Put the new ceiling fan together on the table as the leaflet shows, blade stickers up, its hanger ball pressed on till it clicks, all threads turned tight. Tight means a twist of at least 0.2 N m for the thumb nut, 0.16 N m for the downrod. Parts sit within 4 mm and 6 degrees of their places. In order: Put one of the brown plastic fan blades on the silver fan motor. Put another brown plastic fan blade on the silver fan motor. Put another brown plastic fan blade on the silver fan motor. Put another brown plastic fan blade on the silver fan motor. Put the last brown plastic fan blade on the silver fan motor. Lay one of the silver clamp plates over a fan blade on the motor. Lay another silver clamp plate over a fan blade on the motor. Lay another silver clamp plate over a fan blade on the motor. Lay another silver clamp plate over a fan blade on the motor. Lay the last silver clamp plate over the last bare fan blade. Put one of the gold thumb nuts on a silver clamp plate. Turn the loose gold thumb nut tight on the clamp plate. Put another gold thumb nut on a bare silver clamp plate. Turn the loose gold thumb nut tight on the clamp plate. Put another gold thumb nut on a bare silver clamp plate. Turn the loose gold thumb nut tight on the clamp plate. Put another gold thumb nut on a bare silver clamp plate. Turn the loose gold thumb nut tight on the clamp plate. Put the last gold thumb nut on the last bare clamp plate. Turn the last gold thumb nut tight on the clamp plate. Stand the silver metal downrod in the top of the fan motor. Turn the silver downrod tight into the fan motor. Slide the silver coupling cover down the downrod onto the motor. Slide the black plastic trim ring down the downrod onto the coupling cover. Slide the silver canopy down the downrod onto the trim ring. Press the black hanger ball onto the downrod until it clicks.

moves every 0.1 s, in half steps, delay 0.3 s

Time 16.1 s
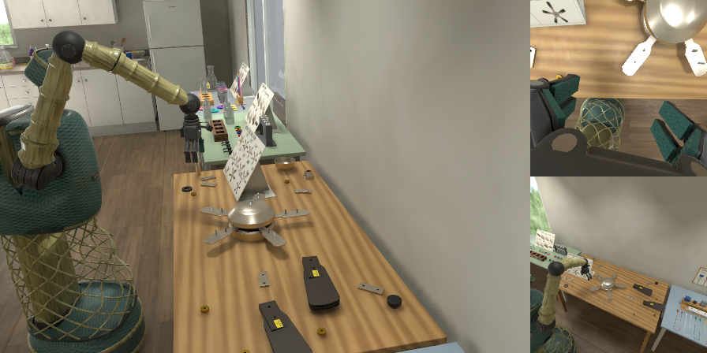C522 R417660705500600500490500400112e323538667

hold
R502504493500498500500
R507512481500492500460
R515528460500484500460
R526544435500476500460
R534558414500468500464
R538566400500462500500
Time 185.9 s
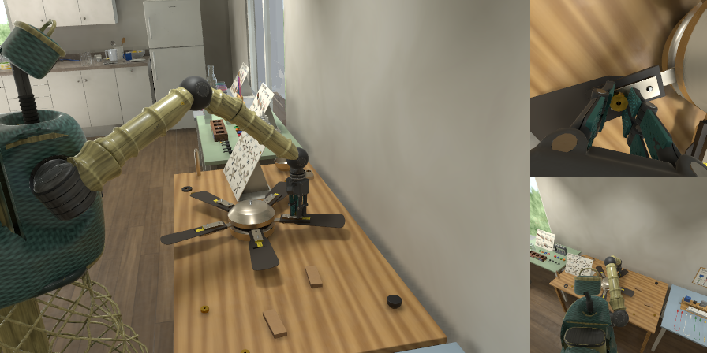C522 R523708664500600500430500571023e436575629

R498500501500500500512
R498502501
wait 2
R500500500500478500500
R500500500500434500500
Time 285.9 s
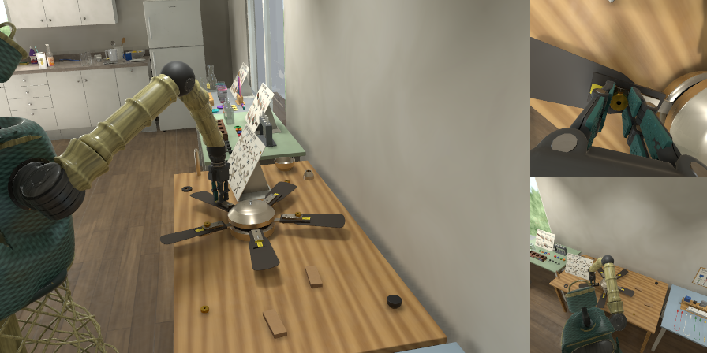C522 R440708706500600500564500423024e422562627

R500502500500612500500e440496536
R500502500499612498500
R500502500497614499500
R498502501498614501500e438506536
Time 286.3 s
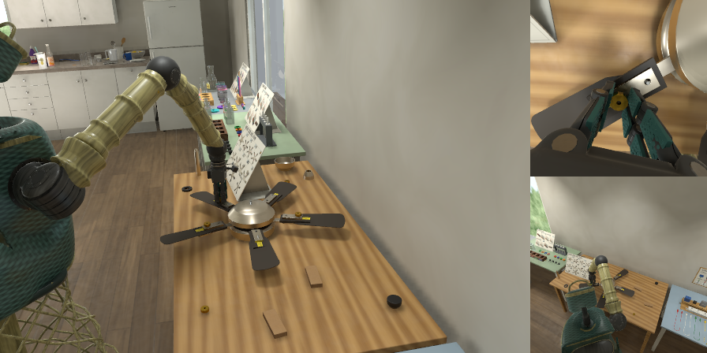C522 R441708706500600500484500401024e409559635

R498502501500612500500
R499502498500612500500
R497502499498612501500
R497502499498614501500e439522532
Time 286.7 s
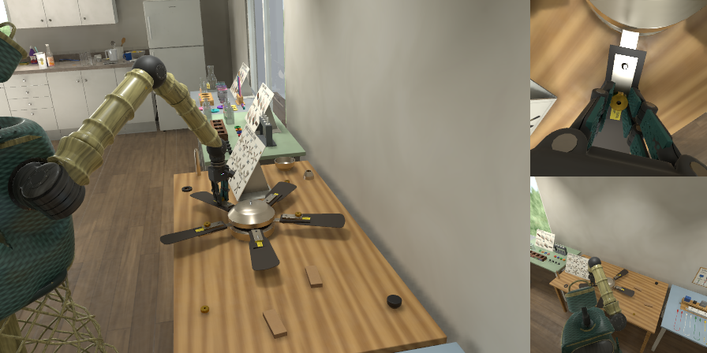C522 R441708706500600500415500447024e396559642

R497502499500610500500
R497502499500574500500
R497502499500530500500
hold
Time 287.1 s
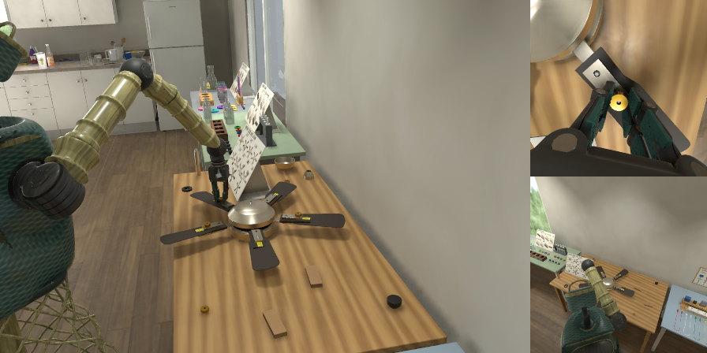C522 R441708706500600500404500529024e382562649

hold
R497502499500498500511
R498502501498492501500
R498502501498452501500
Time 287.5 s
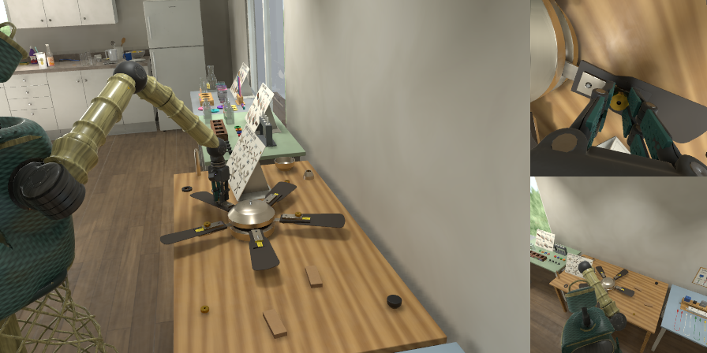C522 R441708706500600500419500559024e377564652

R500500500500410500500
R501498497500392500500
R501498497500390500500e567480466
R500498500500388500500
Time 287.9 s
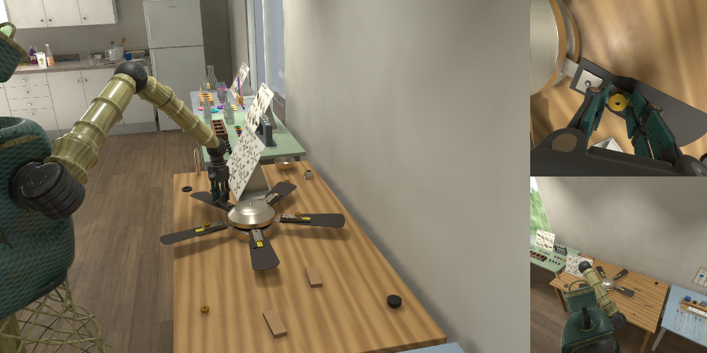C522 R440709706500600499412500547035e378564651

R501498502501388502500
R500500500501390502500
R500500500500390500500
R498500501500390500500
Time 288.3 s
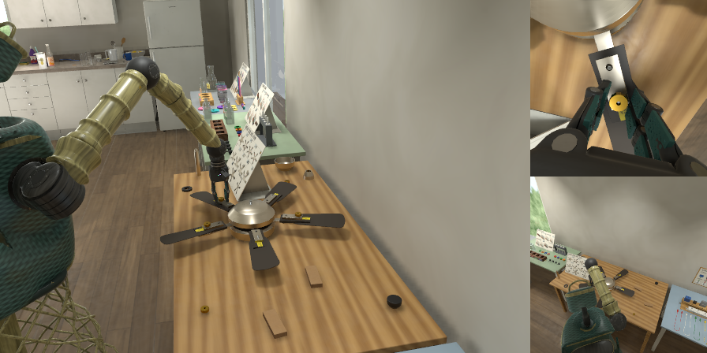C522 R441708706501600500406500466035e392560645

R498500501500390500500e566504462
R500500500500388500500
R501498497500388500500
R500498500500390500500
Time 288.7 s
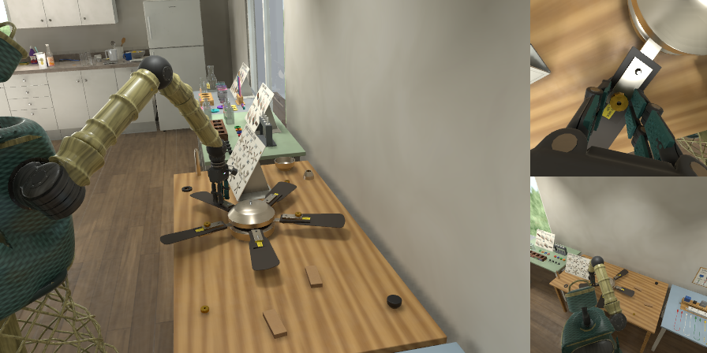C522 R441708706500600500462500408035e404559638

R500498500500390500500
R500500500498390501500e563522461
R500500500498390501500
R500502500500390500500
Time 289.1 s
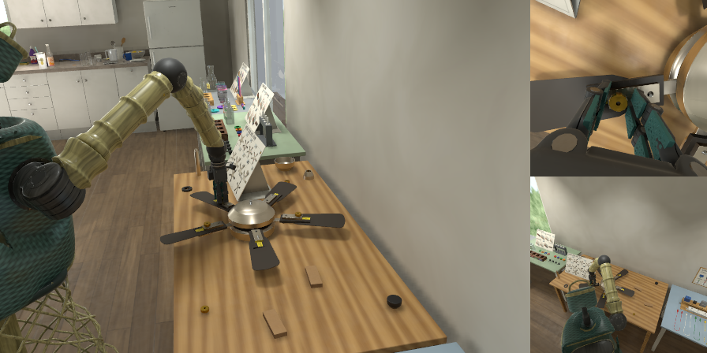C522 R441708706500600500543500410035e417560630

R500500500500390500500
R499500498500390500500e554532464
R499500498500390500500
R500500500500390500500
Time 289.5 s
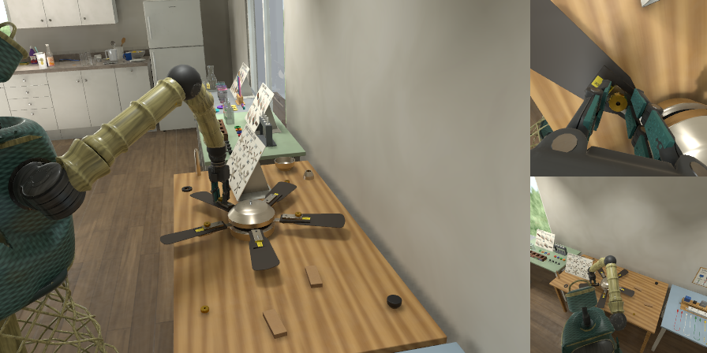C522 R441708706500600500596500472035e430565622

R498500501500388500500e543536470
R498498501500388500500
R499500498500388500500
R500500500500388500500e534536475
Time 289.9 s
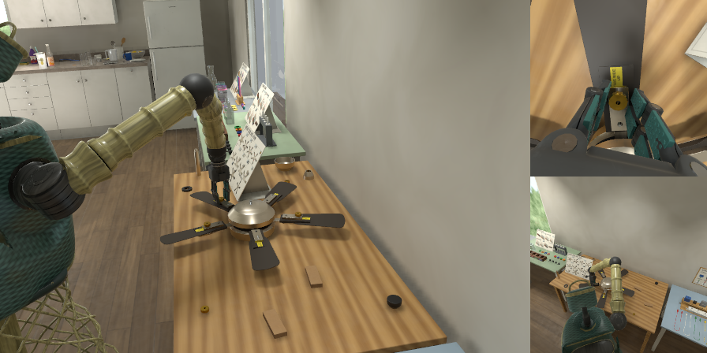C522 R441708706500600500586500552035e440572615

R498500501500396500479
R500502500500436500500
hold
R498500501500496500500
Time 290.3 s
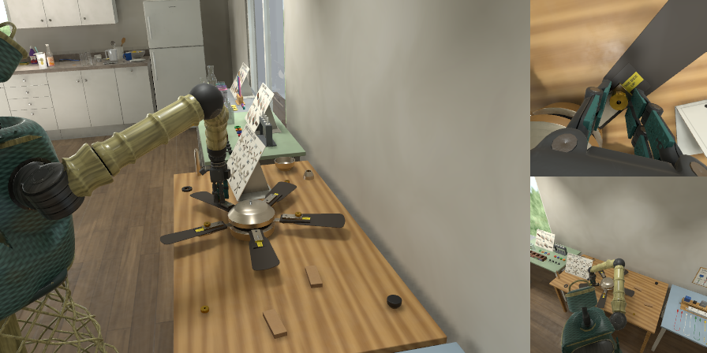C522 R441708706500600500518500598035e448579609

hold
R500498500
R500498500500508500500
R500498500500548500500
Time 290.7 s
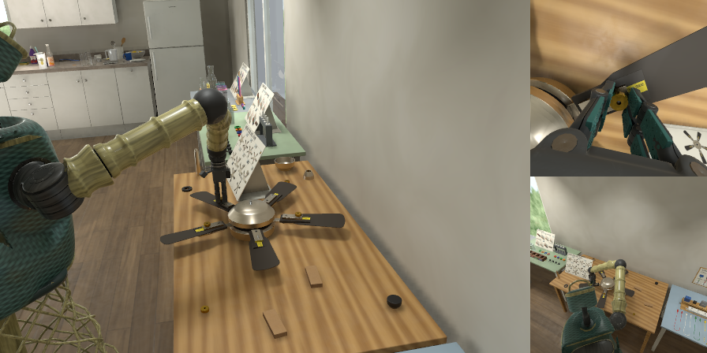C522 R441708706500600500490500599024e450582608

R498498501500588500500e480476515
R498498501500608500500
R498498501500612500500
R498498501500612500500e466468525
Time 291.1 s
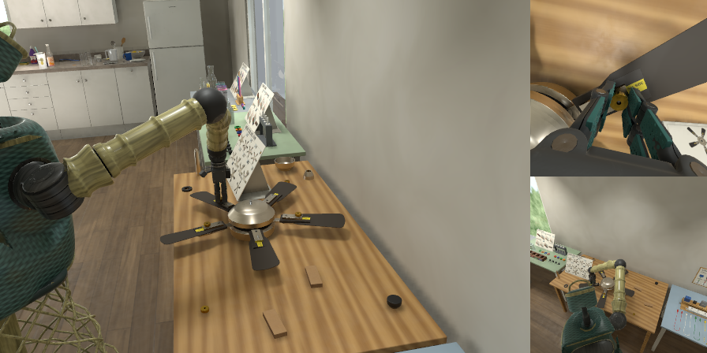C522 R441708706500600500504500600023e449581609

R499498503500612500500
R499498503500612500500
R499498503500612500500
R499498503500612500500e453470532
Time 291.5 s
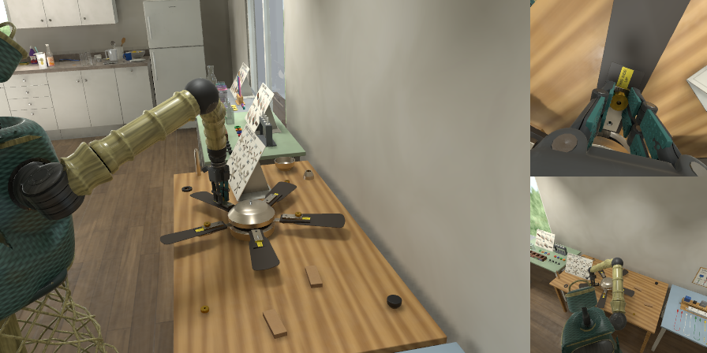C522 R441709706500600500576500565023e442574613

R501498502500612500500
R501498502500612500500
R501498502500610500500
R501498502500610500500e444478536
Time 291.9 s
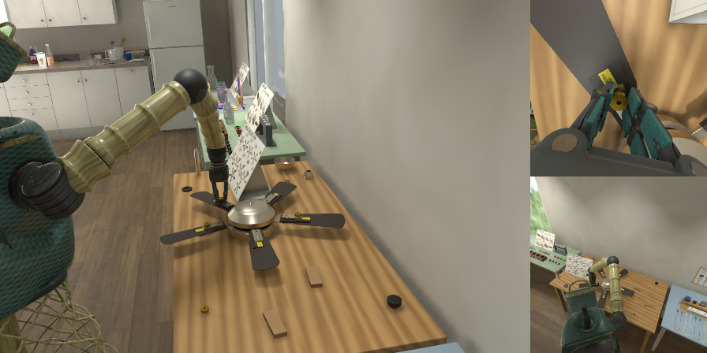C522 R441709706500600500599500487023e433567620

R501498502500610500500
R501498502500612500500
R501498502499612498500e440490536
R501498502499612498500
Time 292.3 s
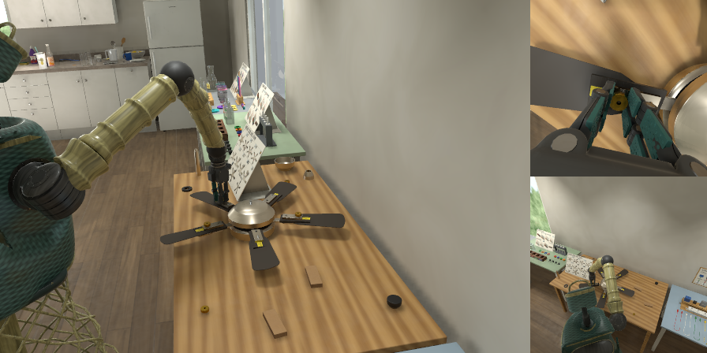C522 R440709706500600500557500418023e421562628

R500498500499612498500
R500500500499610498500
R500500500499612498500
R500500500497612499500
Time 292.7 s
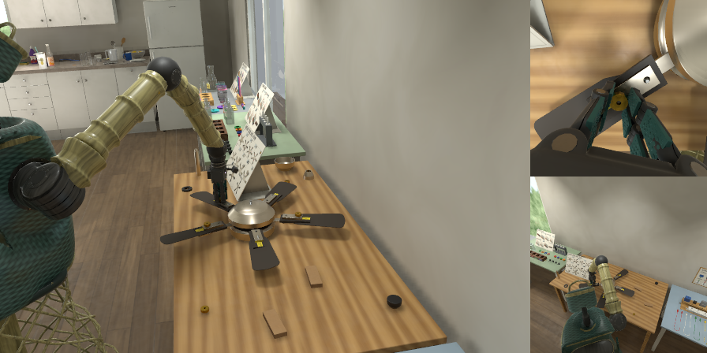C522 R440709706499600500477500403023e409559635

R500500500498610501500e439508534
R499500498498610501500
R499500498497612499500
R499500498497610499500e436518531
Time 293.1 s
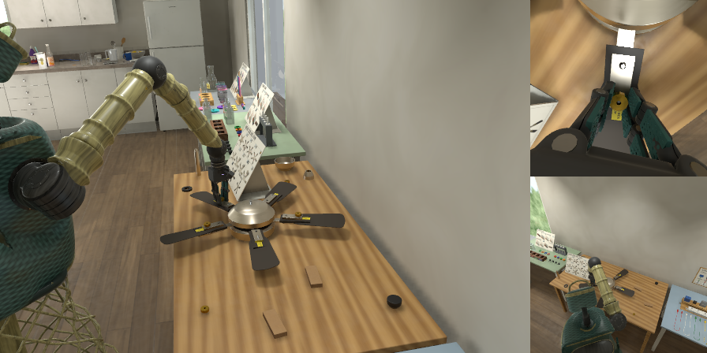C522 R441709706500600500412500452023e395559643

R497500499498604501500
R497500499500564500500
R497500499500522500500
hold
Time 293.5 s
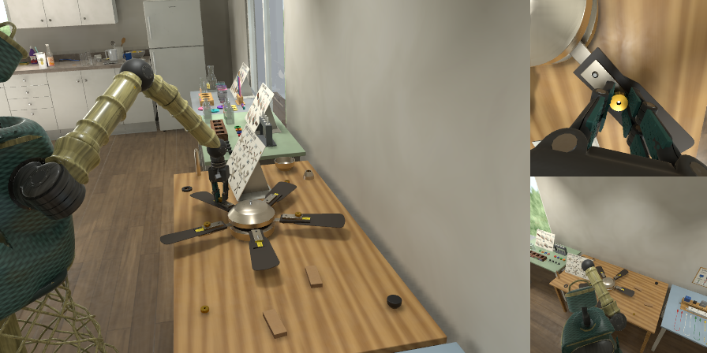C522 R441709706500600500406500533023e383562649

hold
R497500499498500501511
R497500499498492501500
R499498498500450500500
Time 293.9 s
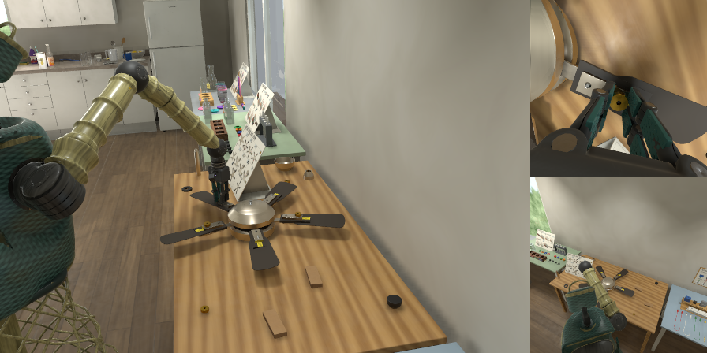C522 R441709706500600500419500559023e378564652

R502498499500406500500
R502500499500386500500
R500500500500382500500
R498498501500384500500e568484464
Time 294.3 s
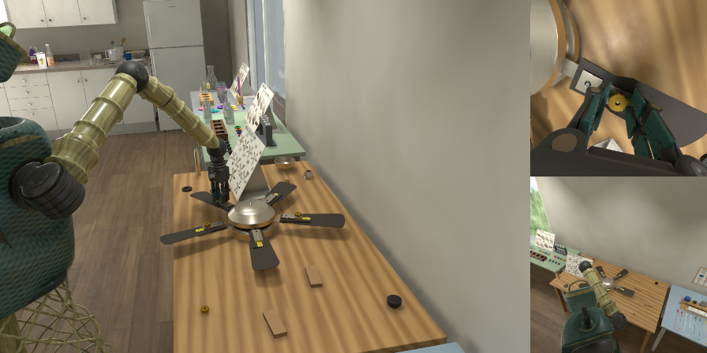C522 R441709706500600500411500546034e380563651

R498498501500384500500
R500500500500382500500
R500500500501384502500
R500500500499384503500
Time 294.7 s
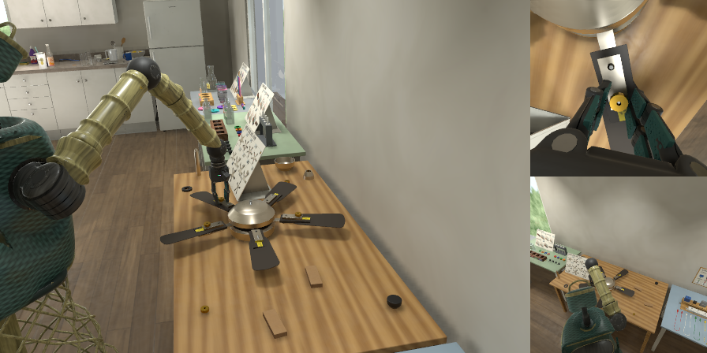C522 R441709706500600499407500463034e393560644

R500498500500384500500e568506462
R500500500500384500500
R500498500500384500500
R500500500500384500500
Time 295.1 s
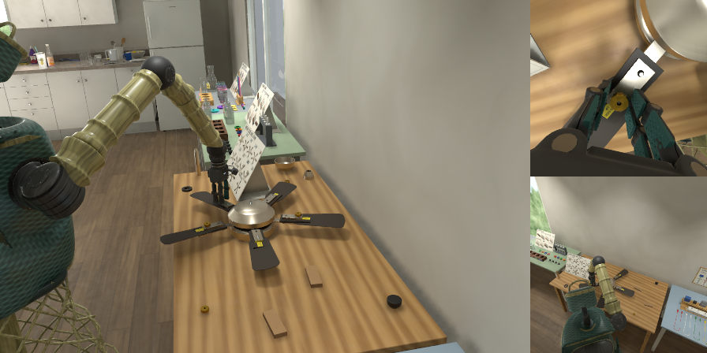C522 R441709706500600499470499405034e407559637

R500500500500384500500e565520459
R499500498500384500500
R499500498500384500500
R498500501500384500500
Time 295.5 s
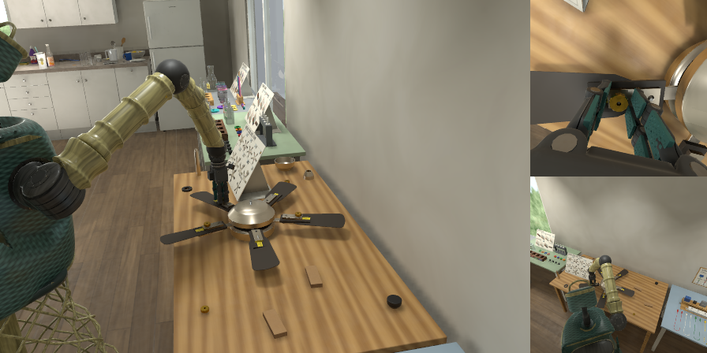C522 R441709706500600500554499416034e420561629

R498500501498384501500e558536463
R500500500498384501500
R502500499501386502500
R500500500501386502500
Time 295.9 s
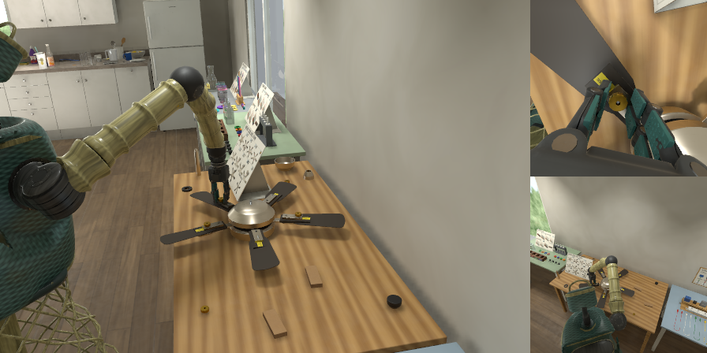C522 R441709706501600500599499488034e432567621

R498498501500388500500e539536471
R498500501500390500500
R500500500500392500479
R500500500500426500500
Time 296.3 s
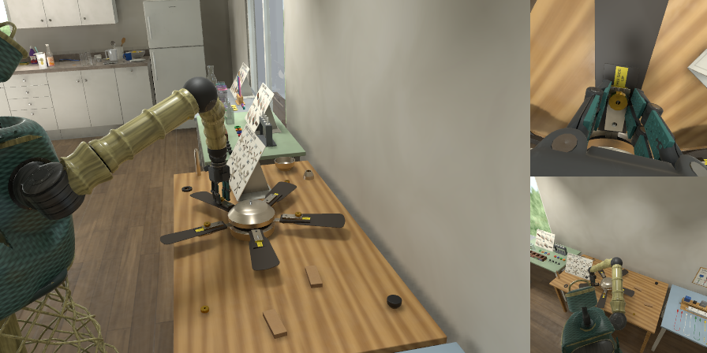C522 R441709706500600499573501568034e443574613

R500500500500470500500e512512490
R498500501
R498500501500504500500
R498500501500538500500e471468522
